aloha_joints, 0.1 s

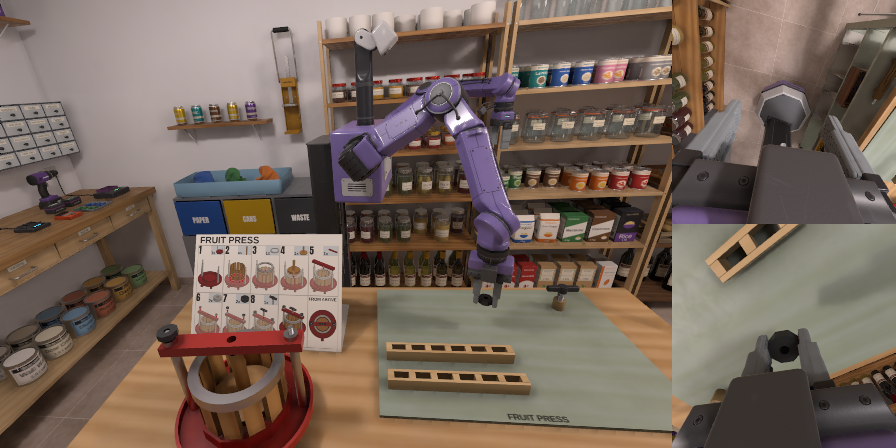R joints 128 2 -34 106 57 -42 50, 430 -453 104, 0 0 -100, -98 22 0, 33. L joints 131 39 59 86 -24 -110 87, 541 216 370, 1 0 -100, 22 -98 0, 94. Torso joints 836. Base. Camera 271 -1178 625, -27 88 -40, 96 26 -7
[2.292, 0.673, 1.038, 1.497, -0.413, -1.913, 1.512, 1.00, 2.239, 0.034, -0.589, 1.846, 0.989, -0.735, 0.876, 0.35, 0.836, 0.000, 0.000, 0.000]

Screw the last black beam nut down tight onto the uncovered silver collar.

[2.292, 0.671, 1.038, 1.497, -0.413, -1.913, 1.512, 1.00, 2.325, 0.122, -0.684, 1.892, 0.906, -0.742, 0.659, 0.00, 0.836, 0.000, 0.000, 0.000]
